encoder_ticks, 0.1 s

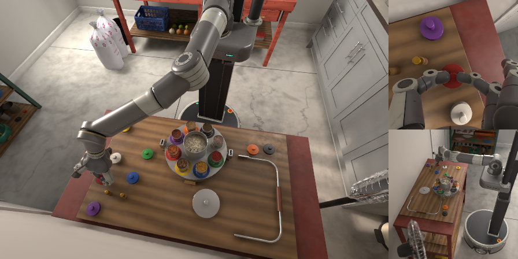R joints -6 91 -67 62 79 57 27, 801 -326 52, 38 -17 -91, -27 -96 7, 12, tips 0 -19 157, 30 108 169, 0 16 159, -30 104 172. Torso joints 888. Base. Camera 872 148 834, -48 -16 -87, -29 96 -2
1985,3078,1286,2749,2952,2699,2359,12,0,-19,157,30,108,169,0,16,159,-30,104,172,888,0,0,2048

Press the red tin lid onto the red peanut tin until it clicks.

1908,3032,1301,2879,2969,2685,2327,0,0,-12,153,30,100,174,0,5,153,-30,109,169,888,0,0,2048
